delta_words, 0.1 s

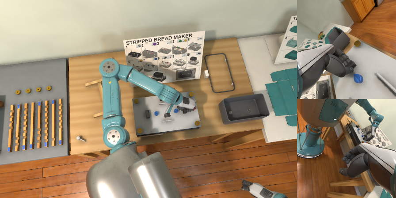R 451 1054 -85, 0 100 0, -75 0 67, 26, tips 15 26 124, 24 68 126, 7 67 125. L 187 1085 308, 1 100 1, -100 1 0, 12, tips 17 -33 124, 23 -60 125, 8 -58 124. Base. Camera 1195, 0 95 32, 100 0 0

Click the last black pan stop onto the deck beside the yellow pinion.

R right 0t500499500i500500500m500500500 L left 1 down 8 tipaway 0 close 12t501471487i498514495m497514493 B500500500
